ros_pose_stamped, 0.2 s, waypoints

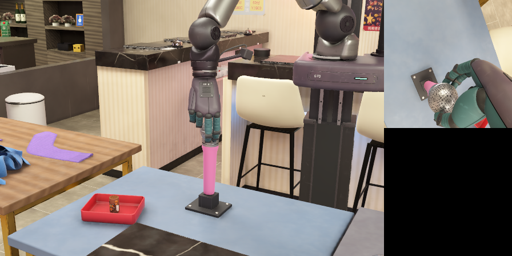R 463 -258 219, -43 -18 -88, 81 34 -47, 45, tips 14 15 124, 24 75 125, 6 74 125, -10 41 57, -22 41 52. Base. Camera 1532 87 548, -90 -33 -28, -34 94 0
pose: {position: {x: 0.4632, y: -0.2580, z: 0.2186}, orientation: {x: -0.537, y: -0.808, z: 0.203, w: 0.134}}
gripper: {position: 0.0448}
thumb: {thumb_x: 0.0142, thumb_y: 0.0147, thumb_z: 0.1244}
index: {index_x: 0.0240, index_y: 0.0749, index_z: 0.1254}
middle: {middle_x: 0.0060, middle_y: 0.0741, middle_z: 0.1252}
ring: {ring_x: -0.0099, ring_y: 0.0415, ring_z: 0.0566}
little: {little_x: -0.0216, little_y: 0.0408, little_z: 0.0515}
base: {forward: 0.0000, left: 0.0000, turn_left: 0.000}

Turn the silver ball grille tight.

pose: {position: {x: 0.4634, y: -0.2596, z: 0.2178}, orientation: {x: -0.764, y: -0.598, z: 0.150, w: 0.189}}
gripper: {position: 0.0302}
thumb: {thumb_x: 0.0169, thumb_y: 0.0337, thumb_z: 0.1213}
index: {index_x: 0.0228, index_y: 0.0650, index_z: 0.1239}
middle: {middle_x: 0.0060, middle_y: 0.0667, middle_z: 0.1233}
ring: {ring_x: -0.0105, ring_y: 0.0419, ring_z: 0.0562}
little: {little_x: -0.0212, little_y: 0.0408, little_z: 0.0514}
base: {forward: 0.0000, left: 0.0001, turn_left: 0.000}
